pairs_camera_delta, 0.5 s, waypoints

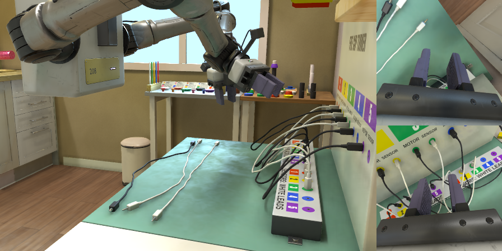R 205 -90 858, 68 57 -46, -64 17 -75, 30. L 122 -86 1144, 12 93 35, 92 -24 31, 30. Base. Camera 323, 1 -98 -22

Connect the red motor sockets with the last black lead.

R: position x=-165 y=+16 z=-72 rotation rx=+0.1 ry=+24.5 rz=+5.7 | L: position x=-91 y=+8 z=+14 rotation rx=+22.5 ry=+8.0 rz=+7.4 | base forward=+0 left=+0 turn_left=+0.0
